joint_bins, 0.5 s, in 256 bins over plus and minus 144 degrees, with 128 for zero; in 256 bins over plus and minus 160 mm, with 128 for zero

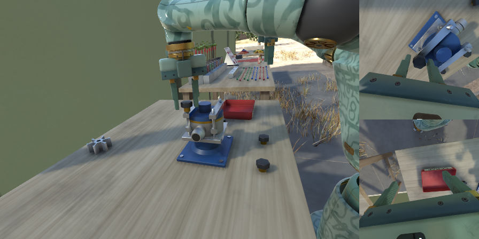R joints 146 58 -93 123 -103 130 -159, 399 -244 214, 0 0 -100, 0 100 0, 110. L joints 131 25 -106 60 -108 118 -75, 654 220 166, -1 -1 -100, -92 -39 1, 41. Torso joints 165. Base. Camera 517 686 309, 30 -88 -36, -95 -28 -11

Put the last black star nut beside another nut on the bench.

128 128 128 128 128 128 128 255 130 128 125 128 132 126 79 3 128 128 128 128
